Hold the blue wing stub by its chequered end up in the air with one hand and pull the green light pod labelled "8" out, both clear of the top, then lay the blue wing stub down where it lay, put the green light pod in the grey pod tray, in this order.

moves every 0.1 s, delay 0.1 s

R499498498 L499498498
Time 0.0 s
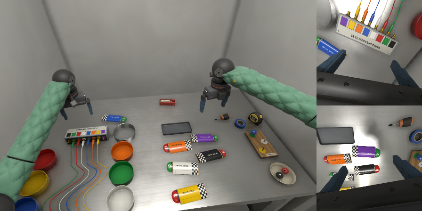C541 R568642410500600500595500532110e659601323 L401655410500600500405500468110e377640292

R494499499500499500500 L500499502505500499500e495496500
R485500499501498500494 L503499508513500497495e488498492
R474502499501497500500 L505500511515504496500e490500492
R500498498500500500500 L498499499500500500500
hold
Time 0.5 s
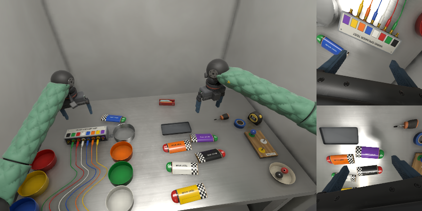C541 R560643411500600500594500535104e655604326 L401654411501600506405503468105e374640291

hold
hold
R500497499 L499499498
R499497499500500500503 L500499499
R495498499 L514504510501496494500
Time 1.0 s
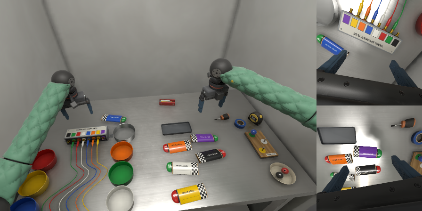C541 R565643410500600500594500533104e657602324 L401654412501600506405503469105e375640291

R490499499501499500500 L533511524502492488500
R481501500501498500497 L541517533506496486500
R472503501501496500493 L536518534512502489497
R464504501501495500500e474513522 L522515528511509494500
R461502500501494500489e474507525 L514510522507516499495
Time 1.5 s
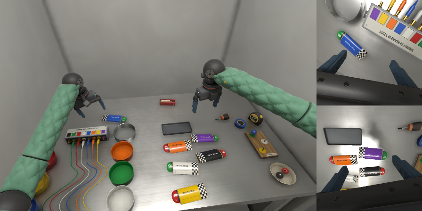C541 R556644411499600501593500537107e653606328 L416662425518597516408522467102e386644296

R463502500501495500500 L506505516503519502500
R464503500501495501496 L504505512502520503500
R463503500501495501500 L503503510502520503500
R464503500501495501496e472511519 L503503507501520503495
R464504501501495501500e472509519 L502502505501519503500
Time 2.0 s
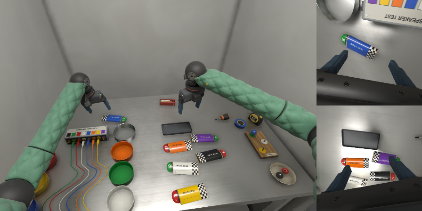C541 R538646412499600502589500545088e642611337 L420666433520597513402520501095e389638302

R464503501501495501496 L501502504501519503500
R463503500502495501500 L500502503501519503500
R464503500502495501496 L500503503501520502495
R464503500501495501500 L500503503501520502500
R463503501501495501496e472500520 L500502503501520503500
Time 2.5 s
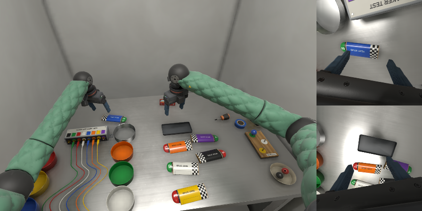C541 R521649413497600504585500552080e629615345 L421668435519598508406515532090e388633306

R463503501501495501500e472496521 L500502503501519503500
R464502501501495501496 L500503502501519503495
R463503500501495501500 L499503502501520503500
R463503500501494501500 L499504502501520503500
R463502500501494500500 L499503502501520503500
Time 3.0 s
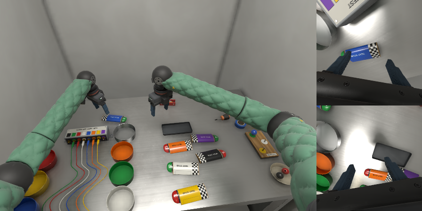C541 R501652414495600505580501561072e616616353 L421671437515599503425510565085e388628310

R464502501501495500500 L499503502501519503495
R463503500501495500500e462509512 L499503502501519503500
R464502501501495500500e462508511 L499505501501519503500
R464502500501495500500e463506510 L499504501501519503500
R464501500501495500500 L499503502501520503500
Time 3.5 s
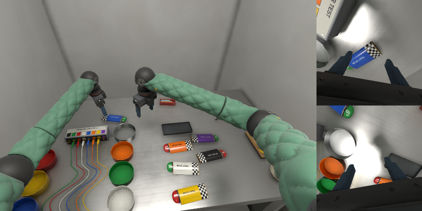C541 R483654415495600505573500568072e601619359 L421674439510599500451505587080e389623314

R467501500501496500500e468497512 L498504502501520503500
R471500500501496501500e475488515 L498505501501520503500
R478500500501497501500e480489512 L498504501501519503500
R484499500501498501500 L499503501501519503500
R491498499500499500500 L499503500501520503500
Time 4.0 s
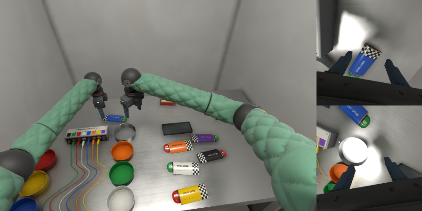C541 R469655416494600506569499573072e589616365 L421677441505600499484502599080e390620316

R496498498500499500500 L499504499501520503500
L498503500501516502500
L499501500500511501500
L499500499500506501500
hold
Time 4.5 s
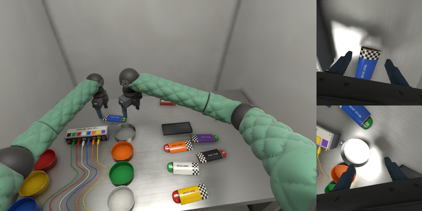C541 R467655416494600506568500574072e587615365 L420679441501600499511501599080e390618318

hold
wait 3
R499497498 L500497498
L500496497
R499497498
L499498498
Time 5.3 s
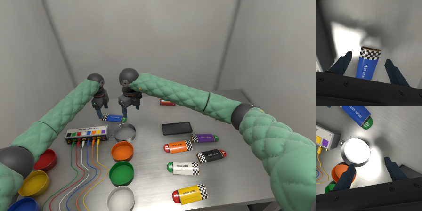C541 R467655416494600506568500573072e587615365 L420679441500600499513501599080e390618317

hold
hold
L501506500500501500500
L502517502501502500500
L502524502
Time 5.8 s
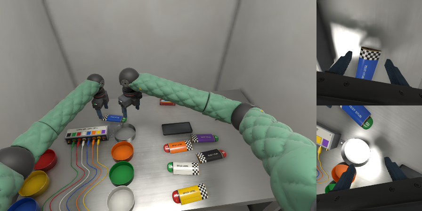C541 R467654416494600506568500573072e587615366 L420681441500600499514501599080e390618318

L502523501
L501518499
L499511498
L499504498
hold
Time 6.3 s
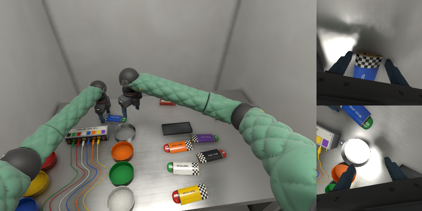C541 R467654416494600506568500573072e587615365 L421690442500600500515500599080e395621318

hold
L499501498499500500460
L499501498499500500460
L500501498499500500460
L500501498499500500460
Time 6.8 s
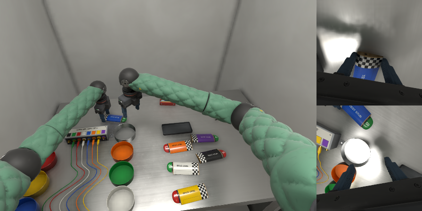C541 R467655416494600506568500573072e587615366 L421690443500600500515500599060e394621318

L500501497499500500490
R496499498 L499496497499500500490
R491501499 L499489498499500500490
R485503499 L499481498500503500500
R482504499 L500476498500508500500
R480504499 L499476498500513500500e501485509
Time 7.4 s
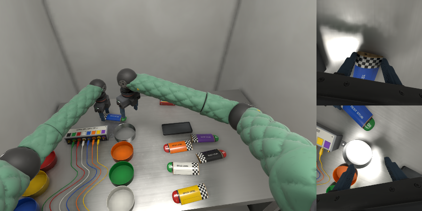C541 R464656416494600506568500573072e584616366 L421687442500600499516501599059e393620318

R480504499 L500477499500518499500e502484510
R480504499 L499478499500520499500e502485509
R480505499 L500479498500520500500
R480505500 L499479498500520500500
R480504500 L499480497500520500500
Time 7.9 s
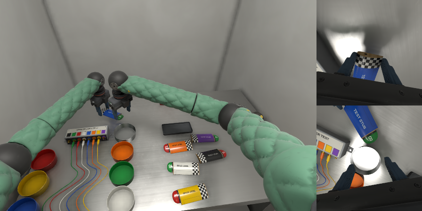C541 R454659416494600506568500574072e575617367 L421676442499600499545501589059e389615319

R481503499 L499481497500518499500
R485503499 L498486496500513499500
R490502499 L498491497500508500500
hold
L500497499500501500500
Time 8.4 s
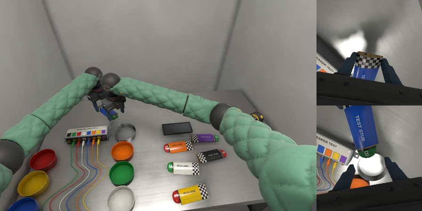C541 R446661417494600506568500573072e567617368 L420669441500600500567501574059e385611318

hold
hold
R497503501
R493510505e482506498
R490515507
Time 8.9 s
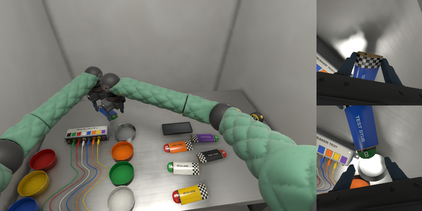C541 R445662417494600506568500573072e567617368 L420669441499600500568501573059e385611319

R491516506
R494511504500500500500 L499498498
R497506501
L500498498
R500499499
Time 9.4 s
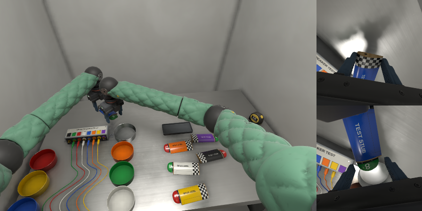C541 R442669420494600506568500573072e562619367 L420669441499600500568501573059e385611318

R500498499500500500460
R500499499500500500460
R500499499500500500460
R500499499500500500460
R500498499500500500490
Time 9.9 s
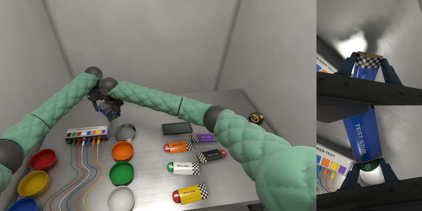C541 R442669420494600506568500574048e562619367 L420669441499600500568501574059e385611318

R500498499500500500490
R501498498500500500490
R503498496
R506498493
R511499488
R515499485
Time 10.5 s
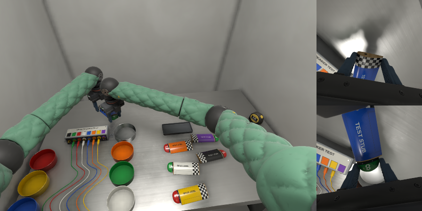C541 R443669419494600506568500573048e563620367 L421669441500600499568501573059e385611318

R517499484
R514498487
R508499492
hold
R499499498
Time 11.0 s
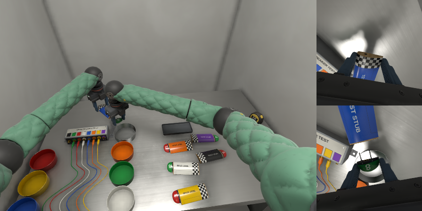C541 R449669414494600506568500574048e571621366 L420669441499600499568501573059e385611319

hold
L500499498500499500500
L500503498500494500500
R503497499501501500500e494504498 L501508499500488500500
R515496498501503500500 L501511499500484500500
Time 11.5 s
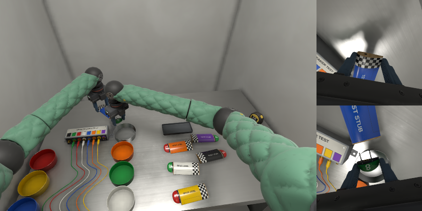C541 R449669413494600505568500573048e571621365 L420670441499600499564501577059e385612318

R529496497500506500500 L502513499500482500500
R544496498500509500500 L502514499500482500500
R553498499500511500500e539502491 L502513500500482500500
R558499500500512500500e543502488 L501513500500481500500
R558500500500511500500e542501487 L501514499500481500500
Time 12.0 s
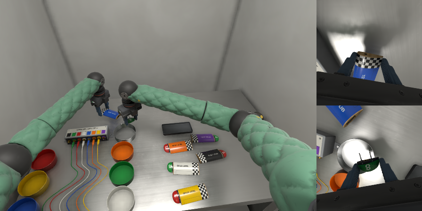C541 R465668413495600507576500565048e586622362 L421677442500600499539501592059e389616318

R557501501500511500500e541499486 L500515499500484500500
R556503501500512500500e540498485 L500515499500487500500
R555504501500512500500e539497484 L500517499
R557505501500511499500e538496483 L500517498501497500500
R556507502500511499500 L499512498
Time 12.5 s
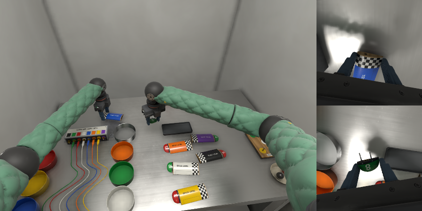C541 R497670414496600508589500546048e611620353 L421687442500600498515502599059e393619318

R554509502500511500500 L499506498500500500519
R547512501500510500500 L499501499
R538512500500508500500 L499499499
R527513500500507499500
R517511500500505500500 L499497498
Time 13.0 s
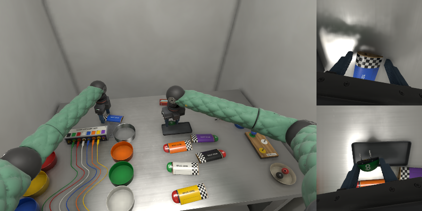C541 R521677415498600508595500530048e629617344 L420690442500600499515501599078e394620319

R507506499 L499489498
L499478499
L500466499
L500460497
L500457496
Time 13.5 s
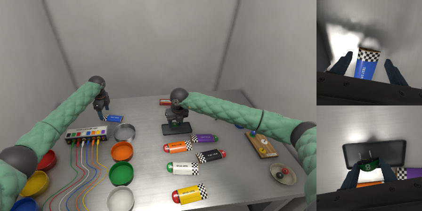C541 R525679415498600508596500527048e632617341 L420681442500600499515501599078e392618318

R500499499 L502459494
L503468491
L503480489e497494502
R499498499 L502490492
hold
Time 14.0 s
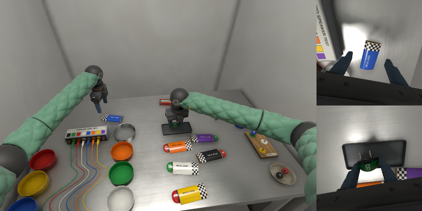C541 R525679415498600508596500527048e632616342 L422665439499600499515501599078e385615317

hold
L499499498
hold
hold
hold
L499499498
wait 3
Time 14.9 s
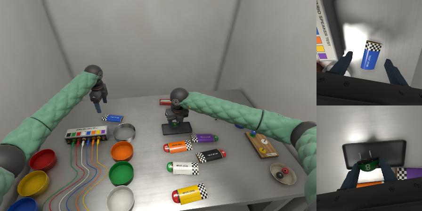C541 R525679415498600508596500527048e632616342 L421665439500600498515502599078e384615317

R500507499
R500515500
R500520499500501500500
R500518499
R500513499
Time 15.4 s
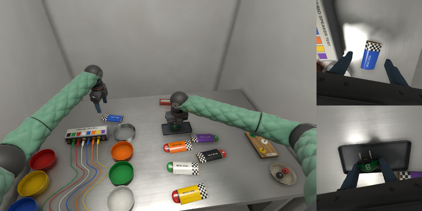C541 R525685416498600508596500527048e632618341 L421665439500600498514502599078e384615317

R499505499501500500514
R499501498
hold
hold
R500497499
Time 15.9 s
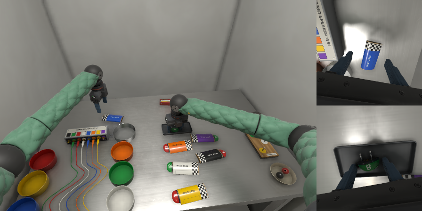C541 R525689415498600509596500526062e631620340 L421665439500600498514502599078e384615317

R500489499
R500479500500500500504
R501467500e497494506
R504459500500500500509e500491506
R508456501e502488506
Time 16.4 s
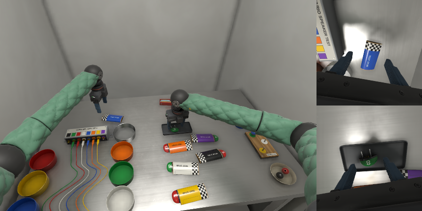C541 R525682416498600509596500526066e632617341 L421665439500600498515502599078e384615317

R510458503500500500505
R511464503
R510475502
R505486501
hold
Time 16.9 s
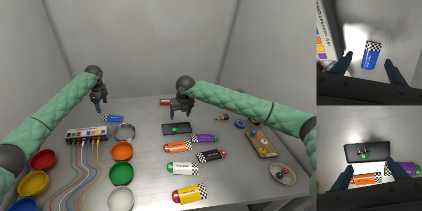C541 R530663417497600509596500526080e637610342 L421666439500600498515502599078e384615317

R500498499
hold
hold
hold
hold
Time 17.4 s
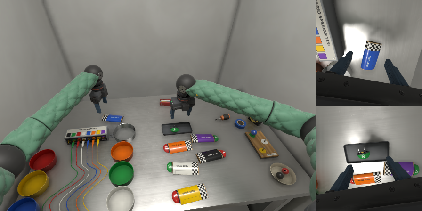C541 R531663418498600509596500526080e637609342 L421666439500600498515502599078e384615317

hold
hold
hold
hold
hold
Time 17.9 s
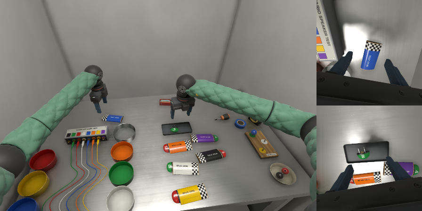C541 R531663418498600509596500526080e637609342 L421666439500600498515502599078e384615317

done
